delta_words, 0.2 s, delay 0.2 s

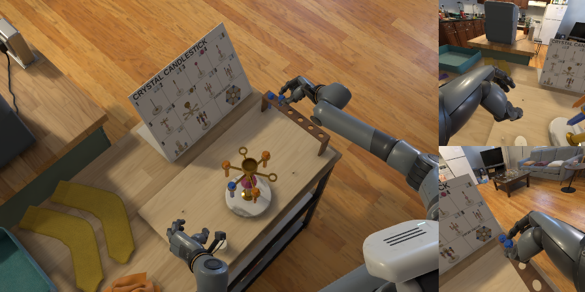R 168 1270 860, -69 72 -1, 13 14 98, 9, tips 16 27 124, 25 62 125, 6 45 67, -13 41 60. L -120 1217 390, 18 76 63, 97 -1 -26, 50, tips 17 -13 124, 27 -79 125, 6 -80 125, -13 -40 67. Camera 2229, -3 88 47, 100 4 0

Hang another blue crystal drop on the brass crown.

R left 3 up 80 near 8 tipaway 0 close 9t501506498i499493498m500500500r500500500 L near 1 open 1i500500500r500500500
